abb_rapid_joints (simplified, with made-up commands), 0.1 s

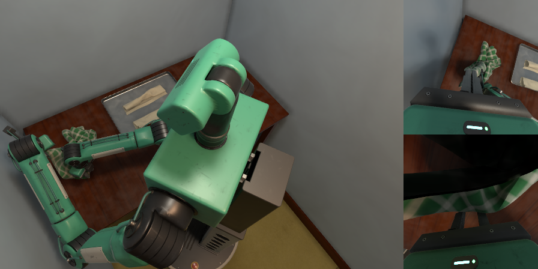R joints 32 -12 -43 60 14 -90 37, 568 93 822, 0 0 -100, 10 -100 0, 28. L joints 34 16 -26 100 32 -94 12, 665 135 1057, 40 -25 -88, -38 -92 8, 2. Torso joints 809. Base. Camera -5 300 1996, 13 -48 -87, -91 -41 9
T_ROB_R: MoveAbsJ [32.0,-11.6,-43.1,59.7,13.5,-90.5,37.1], v10, fine, tool0;
T_ROB_R: g_MoveTo 27.5;
T_ROB_L: MoveAbsJ [34.4,16.5,-26.5,100.1,31.8,-93.9,12.0], v10, fine, tool0;
T_ROB_L: g_MoveTo 2.0;
Set_torso [809.2];
Set_base [0.0,0.0,0.0];

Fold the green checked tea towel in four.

T_ROB_R: MoveAbsJ [32.0,-11.7,-43.0,58.9,13.5,-89.8,37.0], v40, fine, tool0;
T_ROB_L: g_MoveTo 3.1;
